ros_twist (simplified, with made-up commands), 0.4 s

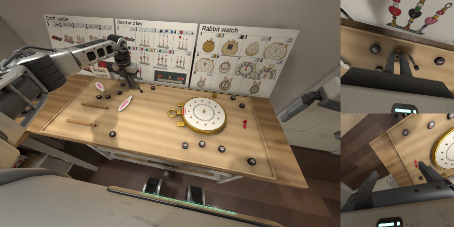R 330 -330 180, 0 0 -100, 28 96 0, 110. L 578 317 27, 0 0 -100, -2 -100 0, 15. Base. Head 10 53. Camera 113 13 438, 59 10 -80, 17 -98 0

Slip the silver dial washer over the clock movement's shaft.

right_twist: {linear: {x: 0.000, y: 0.000, z: 0.000}, angular: {x: 0.00, y: 0.00, z: 0.00}}
right_gripper: {position: 0.110}
left_twist: {linear: {x: -0.029, y: -0.089, z: 0.094}, angular: {x: 0.00, y: 0.00, z: 0.00}}
left_gripper: {position: 0.000}
cmd_vel: {linear: {x: 0.000, y: 0.000}, angular: {z: 0.000}}
head: {pan: 0.00, tilt: 0.00}
